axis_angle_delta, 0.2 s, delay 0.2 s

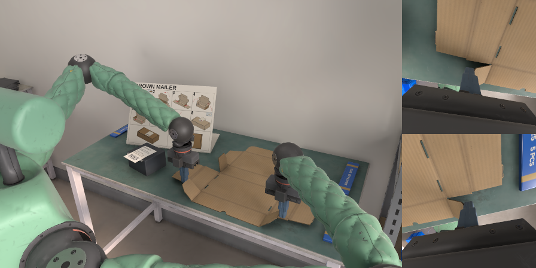R 710 -257 48, 0 0 -100, 29 -96 0, 0. L 600 111 49, 0 0 -100, 29 -96 0, 0. Camera -15 -739 770, 57 69 -45, 76 -65 -4

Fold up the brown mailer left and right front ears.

right position: -1.7 5.9 1.5; rotation: 0.89 0.45 0.05 0.2; gripper: 0.0
left position: 1.8 -5.9 1.5; rotation: -0.75 0.55 -0.36 0.2; gripper: 0.0
